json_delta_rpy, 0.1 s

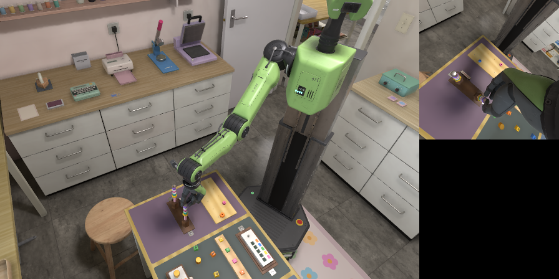R 620 -190 952, 48 -13 -87, -85 20 -49, 17, tips 15 31 124, 23 63 125, 6 64 125, -10 40 65. Base. Camera 1085 235 1925, -58 -41 -70, -62 79 5

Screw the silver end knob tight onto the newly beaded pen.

{"arm": {"position": {"x": -0.9, "y": 0.1, "z": -0.2}, "rotation": {"roll": -0.1, "pitch": -0.1, "yaw": 0.4}, "grip": 0.09, "thumb": {"thumb_x": -0.2, "thumb_y": 0.9, "thumb_z": -1.3}, "index": {"index_x": -0.2, "index_y": -2.5, "index_z": -0.7}, "middle": {"middle_x": 0.0, "middle_y": -1.7, "middle_z": -0.5}, "ring": {"ring_x": 0.0, "ring_y": -1.2, "ring_z": 0.1}}}
